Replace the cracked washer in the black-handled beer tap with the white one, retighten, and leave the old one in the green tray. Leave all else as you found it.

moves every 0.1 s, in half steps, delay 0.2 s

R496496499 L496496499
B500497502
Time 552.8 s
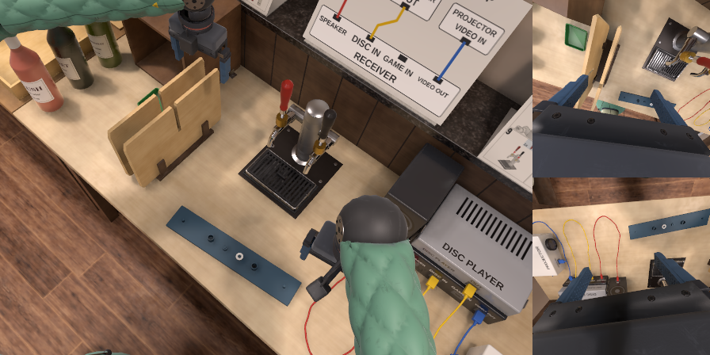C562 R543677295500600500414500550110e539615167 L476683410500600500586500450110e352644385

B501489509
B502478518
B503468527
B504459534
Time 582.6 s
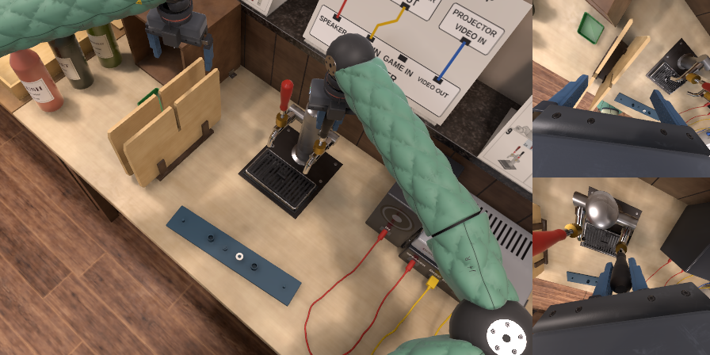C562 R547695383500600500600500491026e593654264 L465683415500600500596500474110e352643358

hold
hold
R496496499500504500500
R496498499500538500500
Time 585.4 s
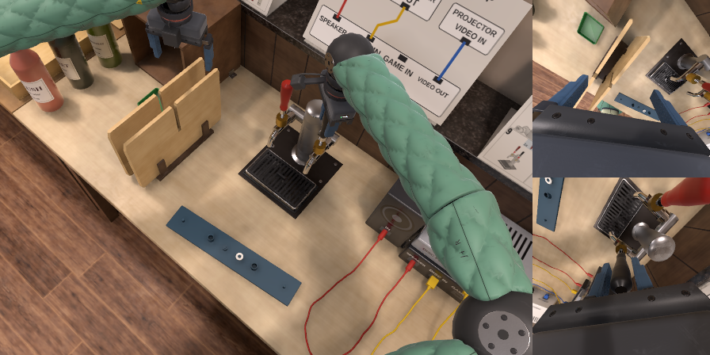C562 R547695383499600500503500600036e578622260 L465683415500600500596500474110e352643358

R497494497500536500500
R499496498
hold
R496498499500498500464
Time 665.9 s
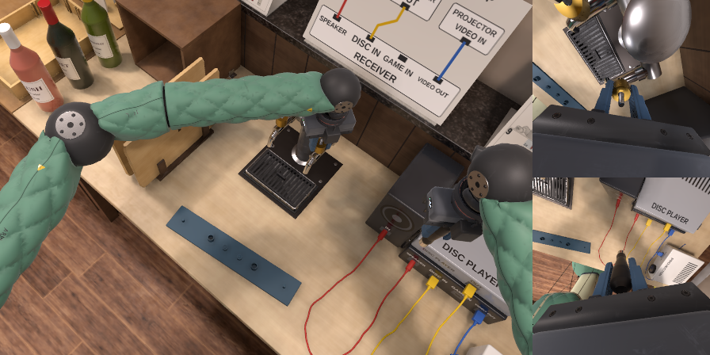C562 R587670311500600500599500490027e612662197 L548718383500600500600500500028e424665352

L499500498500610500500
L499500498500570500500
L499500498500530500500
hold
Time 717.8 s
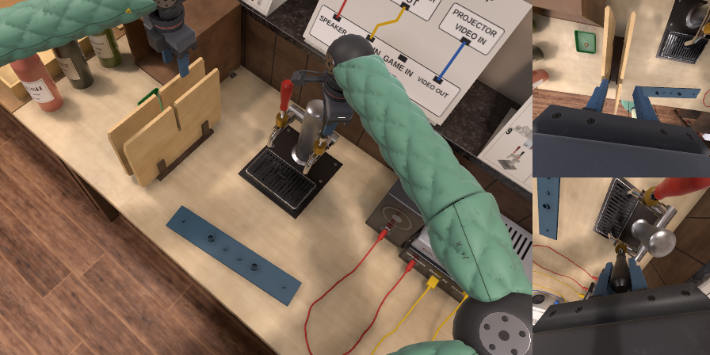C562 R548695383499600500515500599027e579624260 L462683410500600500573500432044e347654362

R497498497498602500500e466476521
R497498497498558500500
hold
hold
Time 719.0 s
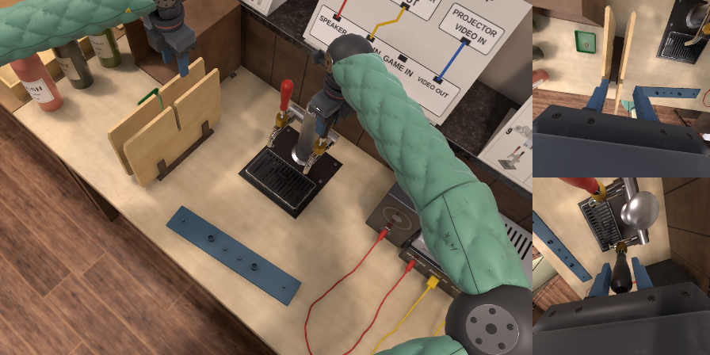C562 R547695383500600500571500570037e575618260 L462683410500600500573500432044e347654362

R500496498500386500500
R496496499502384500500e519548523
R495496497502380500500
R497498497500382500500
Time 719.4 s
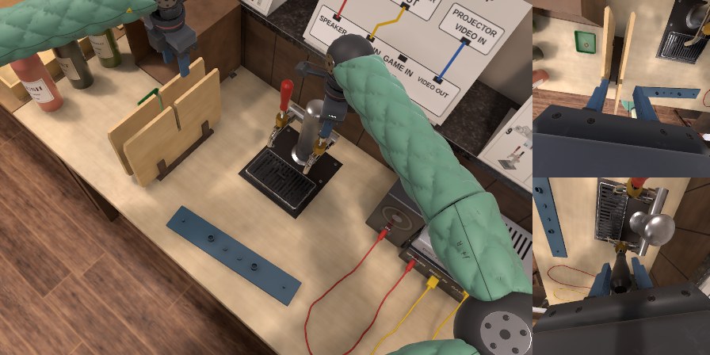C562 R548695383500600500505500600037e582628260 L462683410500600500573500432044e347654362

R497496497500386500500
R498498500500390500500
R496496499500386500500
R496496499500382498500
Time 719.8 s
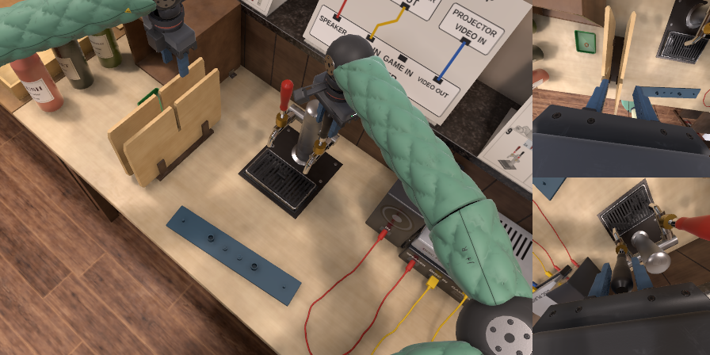C562 R547695383499600500431500573037e586634261 L462683410500600500573500432044e347654361

R497496497500384500500
R497496497500382500500e506536524
R499498498500384500500
R499496498500380500500
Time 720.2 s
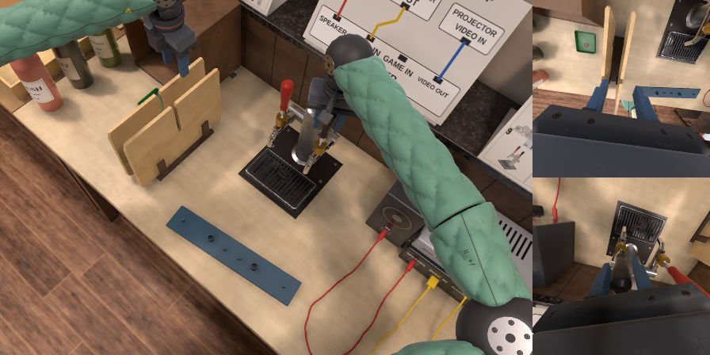C562 R547695383500600500400500499037e588639262 L462683410500600500573500432044e347654362

R498496500500382500500e503534523
R496496499500380500500
R497498497500382500500e503534523
R497496497502384500500
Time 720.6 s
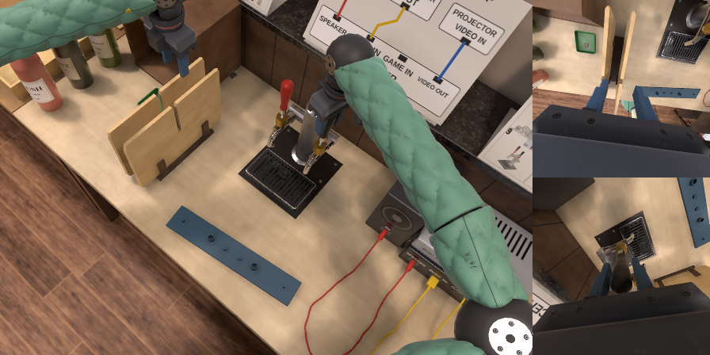C562 R547696383500600500435499424037e590645263 L462683410500600500573500432044e347654361

R497496497502384500500e503532521
R496496499500382498500
R498498500500382498500e498528524
R496496499500380500500
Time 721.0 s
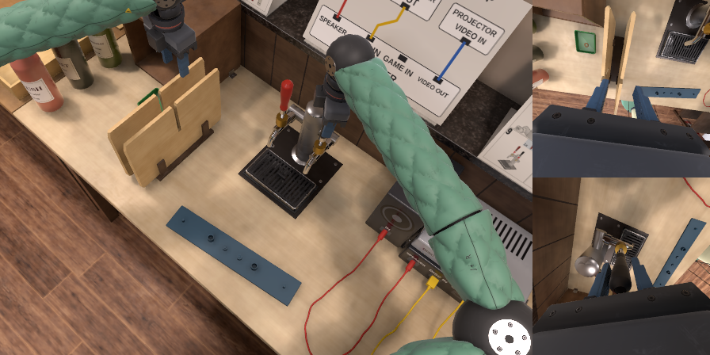C562 R548695383500600500511500401037e592649264 L462683410500600500573500432044e347654361

R499496498500382500500e501532521
R497496497500392500500
R497498497500430500500
hold
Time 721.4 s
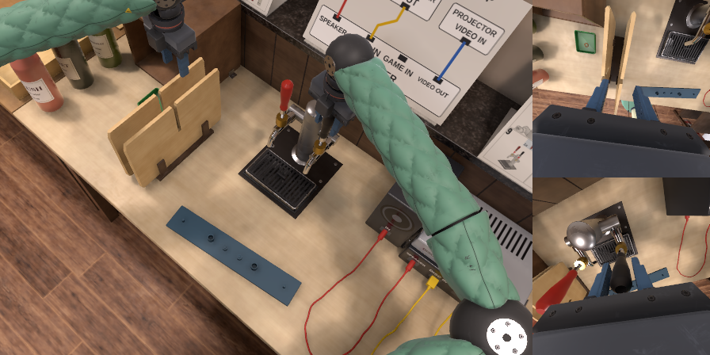C562 R548695383500600500580500441037e593653265 L462683410500600500573500432044e347654361

hold
R497496497500500500464
hold
hold
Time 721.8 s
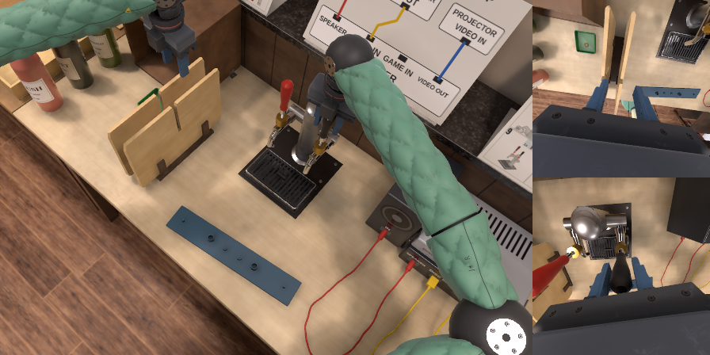C562 R547695383500600500587500450037e593654265 L462683410500600500573500432044e347654361

R498496500
hold
R498496500500530500500
R498496500500574500500e490496514
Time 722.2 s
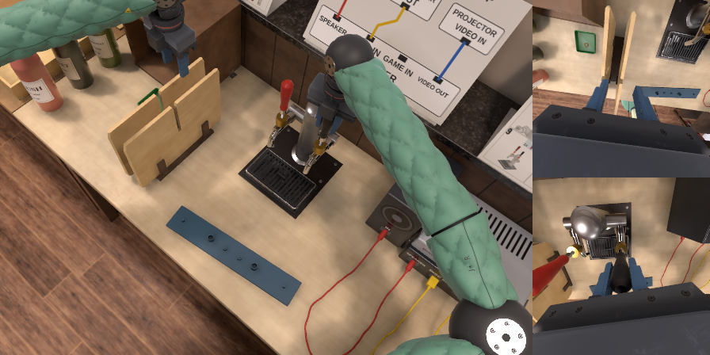C562 R547695383500600500587500450027e593654265 L462683410500600500573500432044e347654362

R498496500500608498500
R499496498500620498500e488490514
R499496498500618500500
R499496498500620500500
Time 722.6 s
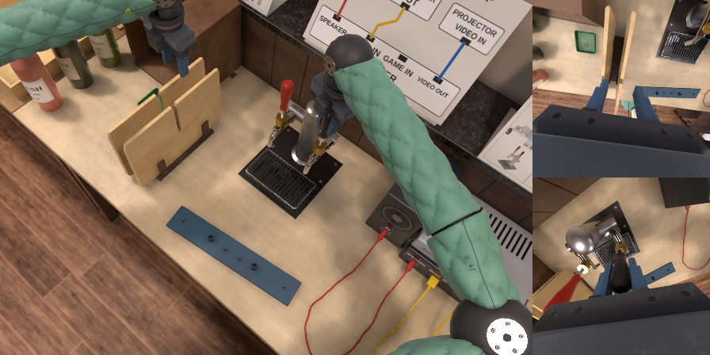C562 R547695383500600500540500408027e592651264 L462683410500600500573500432044e347654362

R499496498500618498500e484484515
R499496498500618500500
R499496498500622500500
R499496496498622500500e484482515
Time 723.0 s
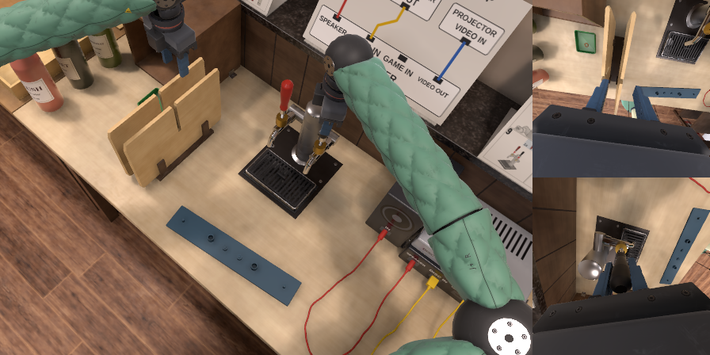C562 R547696383500600500460500408027e591646263 L462683410500600500573500432044e347654361

R499496496498618500500
R499496496498618500500e484484515
R497496495500618500500
R497496495500620500500e482482514
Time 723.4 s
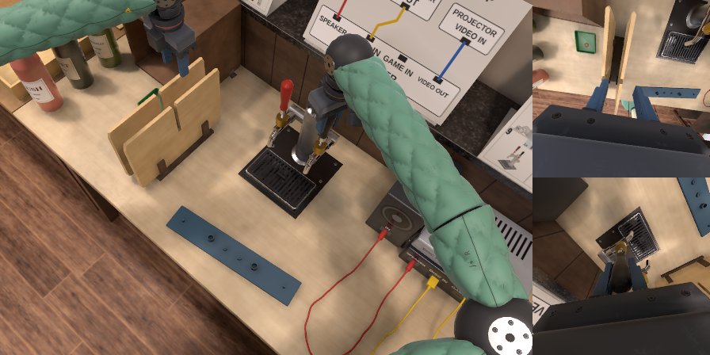C562 R547696383500600500405500469027e589641262 L462683410500600500573500432044e347654362

R497496495500620500500
R497496495500620500500
R497496495500618500500e477478517
R495496495500620500500
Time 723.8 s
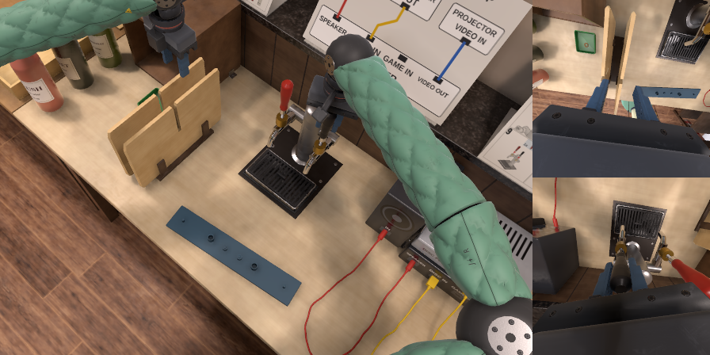C562 R548696383500600500413500550027e586635261 L462683410500600500573500432044e347654362

R495496495500618500500
R495496495500618500500e475476519
R495496497500620500500
R495496497498620500500
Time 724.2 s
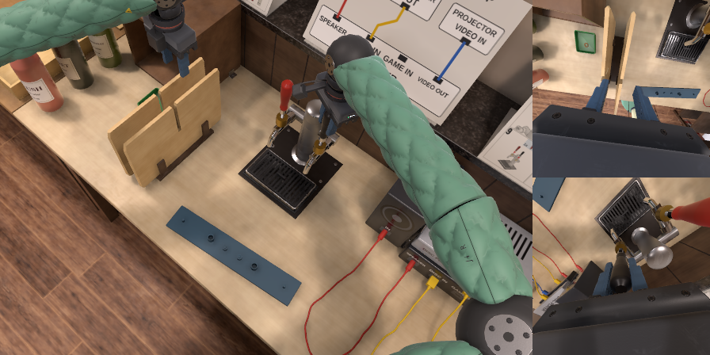C562 R548696383500600500469500595027e584630260 L462683410500600500573500432044e347654361

R495496497500622500500e466472521
R495496497500618500500
R497496497498588500500
R497496497498546500500
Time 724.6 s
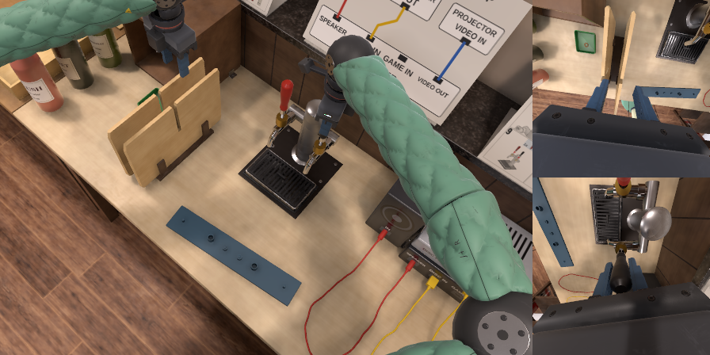C562 R548696383499600501558500581027e578621259 L462683410500600500573500432044e347654361

hold
hold
R497496497498500500510
hold
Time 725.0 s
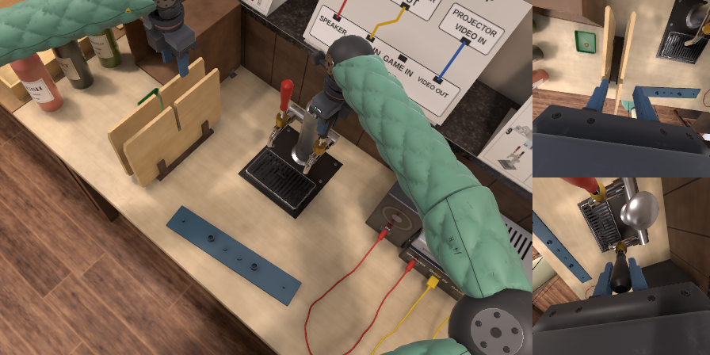C562 R548696383499600501574500568027e576619259 L462683410500600500573500432044e347654361

hold
hold
hold
R497496497500470500500
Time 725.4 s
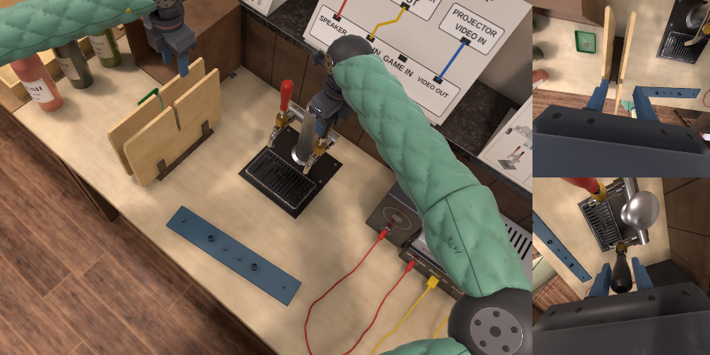C562 R547696383500600500574500568037e576619260 L462683410500600500573500432044e347654361

R497496497500426500500
R499498498500394500500
R498500500500384500500e525552525
R498498500500382500500
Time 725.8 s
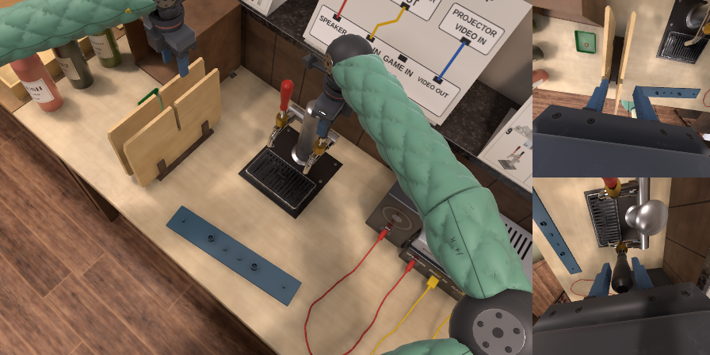C562 R547696383500600500538500593037e579623260 L462683410500600500573500432044e347654361

R497496497500382500500
R497496497500382500500e515546522
R497496497502382500500
R499498498500382500500
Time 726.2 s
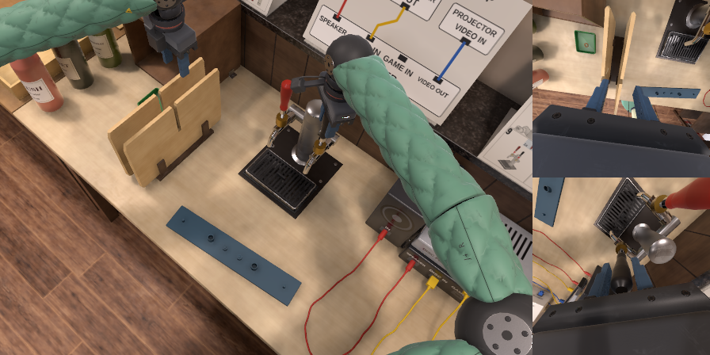C562 R547696383500600500457500590037e584631261 L462683410500600500573500432044e347654362

R498496500500382500500e511540523
R496496499500382500500
R497496497500380500500
R497496497500380500500e504534524
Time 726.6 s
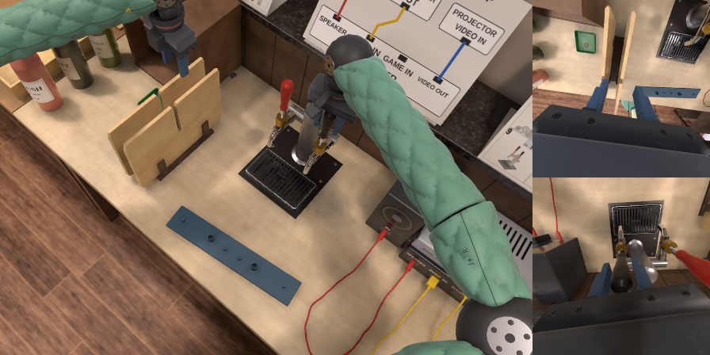C562 R547696383500600500404500529037e587638262 L462683410500600500573500432044e347654362

R497496497500380500500
R496498499500382500500e504538526
R498496500500384498500
R498498500500382500500
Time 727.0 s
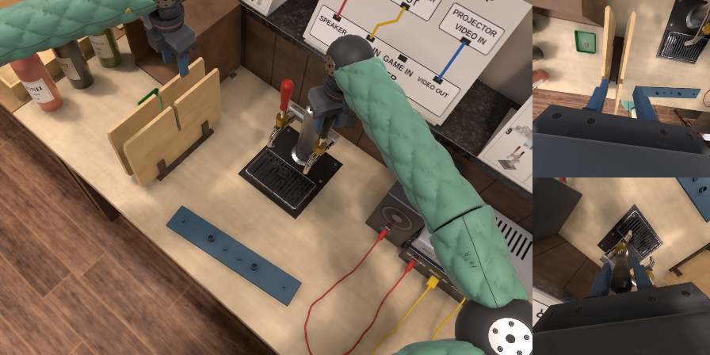C562 R547696383500600500414500448037e590643262 L462683410500600500573500432044e347654361

R497496497500380500500e503532521
R497496497500380500500
R497498497500382500500
R498496500500382500500e498528524
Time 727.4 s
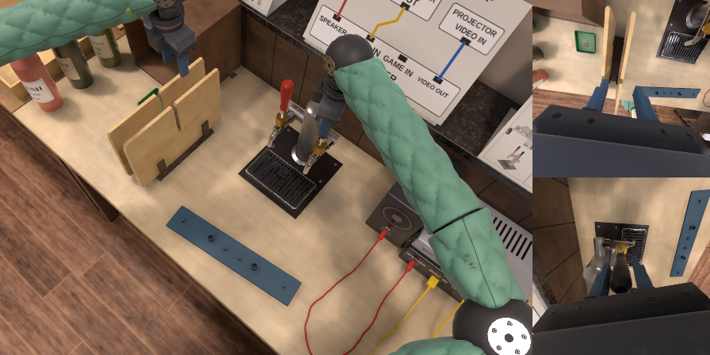C562 R547696383500600500481500402037e592648263 L462683410500600500573500432044e347654361

R497498497500382500500
R497496497502384500500e501530521
R496496499502384500500
R499496498500410500500
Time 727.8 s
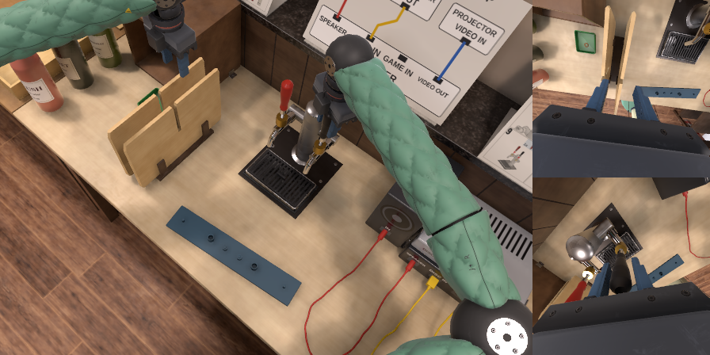C562 R547696383500600500560500420037e593652264 L462683410500600500573500432044e347654362

R497496497500456500500
hold
hold
R498496500500502500464
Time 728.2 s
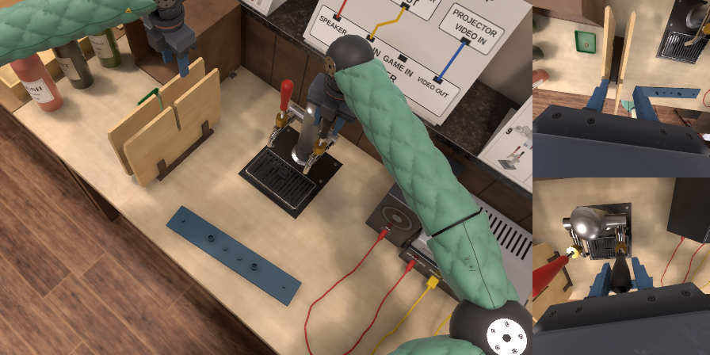C562 R547696383500600500587500451037e593653265 L462683410500600500573500432044e347654361

hold
hold
hold
hold
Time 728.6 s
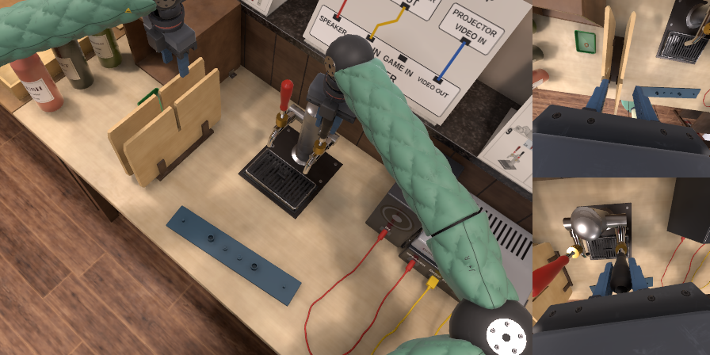C562 R547696383500600500587500450027e593653265 L462683410500600500573500432044e347654362

R497498497500528500500e494508517
R497498497500574500500
R497498497500606500500e488492516
R497498497500616500500
R499498498500620500500e486488517
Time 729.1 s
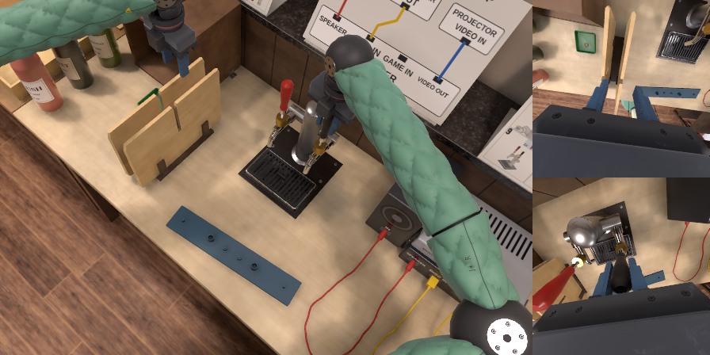C562 R547696383500600500559500419027e593652264 L462683410500600500573500432044e347654362

R499498498498620500500
R499498498500620500500e486488515
R497498497500620500500
R499498498498616500500e486488515
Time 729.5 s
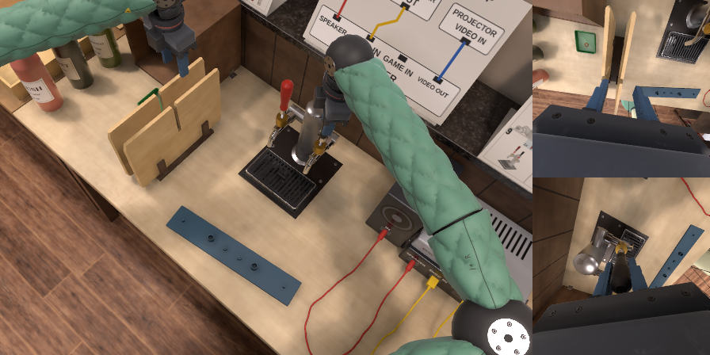C562 R547696383500600500478500403027e591647263 L462683410500600500573500432044e347654362

R497498497498618500500
R497498495500620500500e484484515
R497498495500618500500
R497498495498616500500e482484516
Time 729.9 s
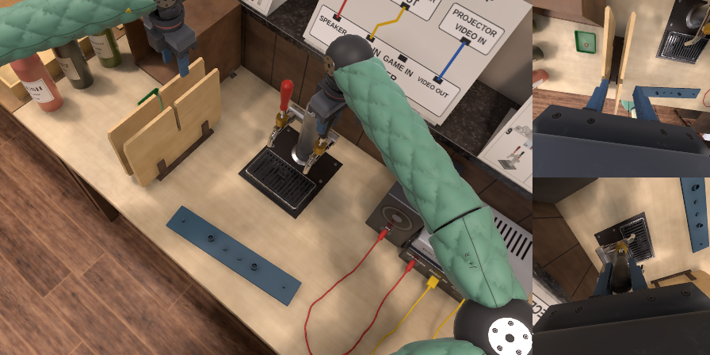C562 R547696383500600500418500442027e590644263 L462683410500600500573500432044e347654362

R497498495498616500500
R497498497500618500500
R497498497500620500500e480480516
R497498497500618500500
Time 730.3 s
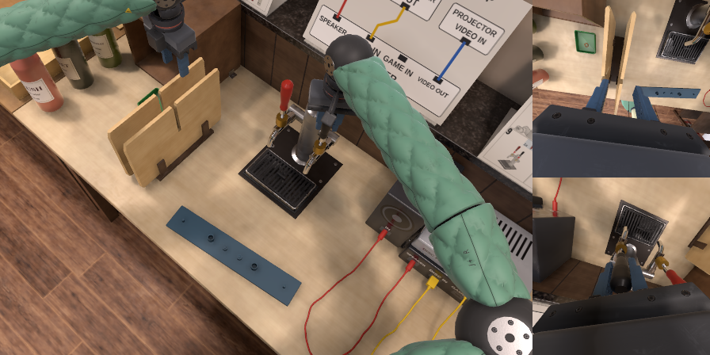C562 R548696383500600500405500531027e587637261 L462683410500600500573500432044e347654361

R497498497500620500500
R497498497500618500500e478476515
R497498497500620500500
R497498497500618500500
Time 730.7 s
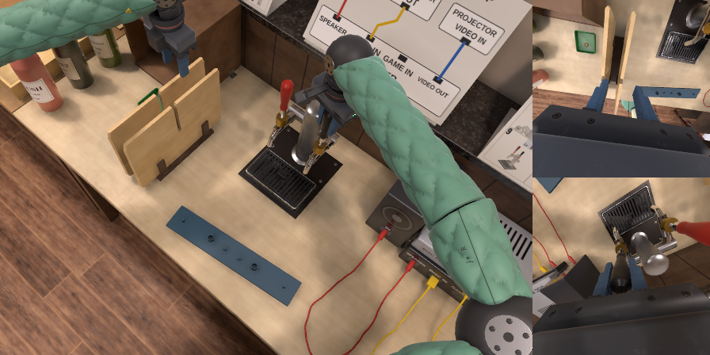C562 R548696383500600500450500587027e585632261 L462683410500600500573500432044e347654361

R497498497500620500500e471474518
R497498497500608500500
R497498497500590500500
R497498497498568500500
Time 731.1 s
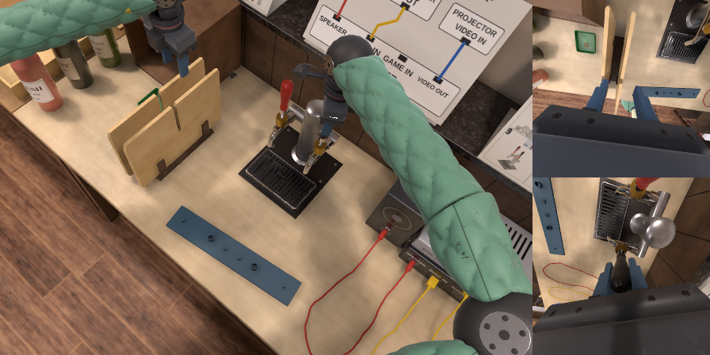C562 R548696383499600500538500592027e580624260 L462683410500600500573500432044e347654362

R497498497500560500500e480492522
R497498497500542500500
R499498496498522500500
hold
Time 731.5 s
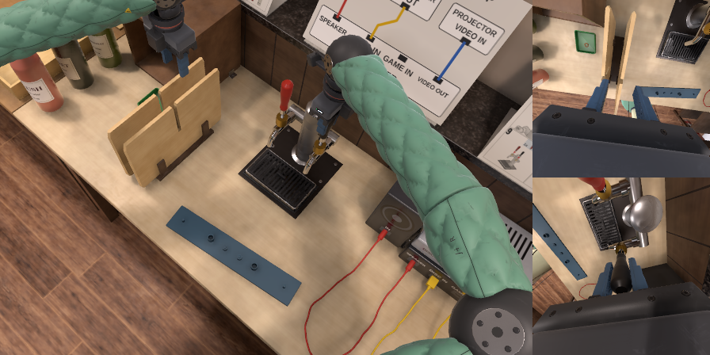C562 R547696383500600501570500571027e577620260 L462683410500600500573500432044e347654362

hold
R497498497500500500529
hold
hold
hold
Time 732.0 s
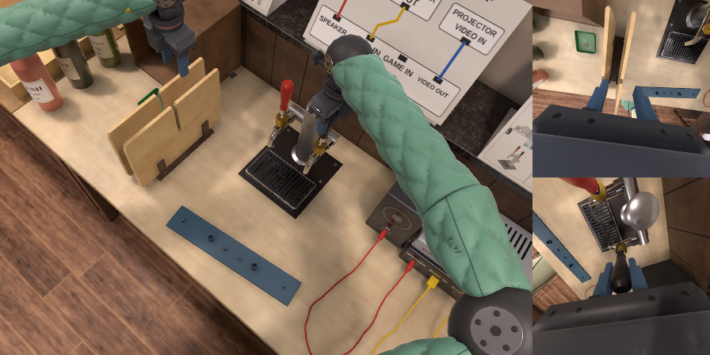C562 R547696383500600500573500568027e576620260 L462683410500600500573500432044e347654362

hold
hold
R497490497
R497470497
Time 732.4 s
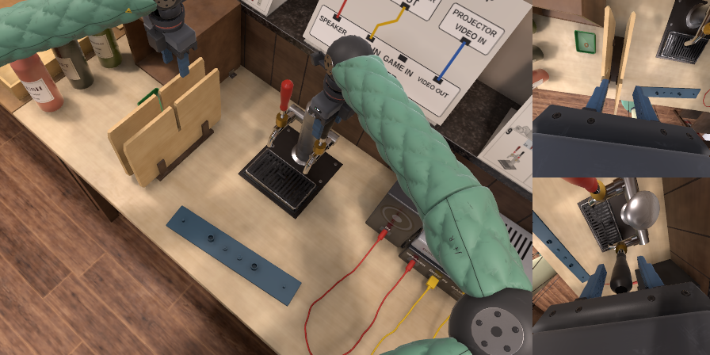C562 R547696383500600500573500568056e576620260 L462683410500600500573500432044e347654362

R499446498
R496426499e492502515
R495418497e502516517
R495416488e501510513
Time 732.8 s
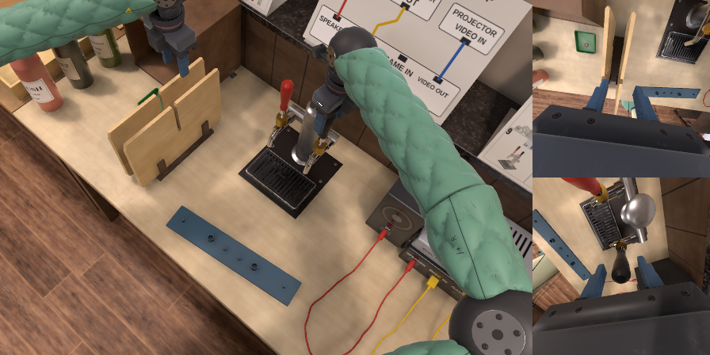C562 R547687383500600500573500568056e576618258 L462683410500600500573500432044e347654361

R494422476e496494501
R485440451e501486480
R479466427e513492464
R473480409e522496452
